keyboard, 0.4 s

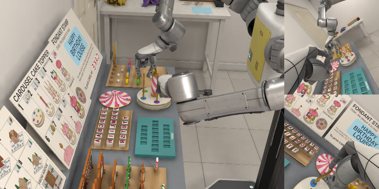R 30 711 1355, -5 100 0, -100 -5 -1, 9, tips 16 32 134, 17 68 136, 7 47 73, -11 44 66. L 105 631 1011, -8 94 33, 22 34 -91, 0, tips 27 -85 102, 31 -119 131, 5 -44 70, -10 -41 63. Base. Camera 1768, 2 51 86, 100 -3 0

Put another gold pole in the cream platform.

R> a1 r12 middle -1 0 1 ring 0 -1 3
